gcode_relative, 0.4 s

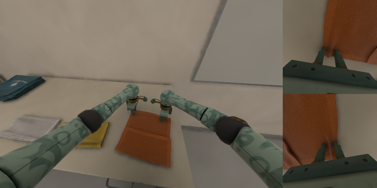R 561 -88 836, 0 1 -100, 99 -14 0, 28. L 597 123 836, 1 0 -100, -99 14 -1, 31. Base. Head 7 40. Camera 144 10 1400, 76 9 -64, 12 -99 0

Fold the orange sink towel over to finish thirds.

T1 G91 G1 X-3.0 Y-0.1 Z0.1 A0.0 B-0.2 C0.0 S11.9
T2 G91 G1 X-4.1 Y0.9 Z0.0 A0.0 B-0.1 C-0.2 S14.8
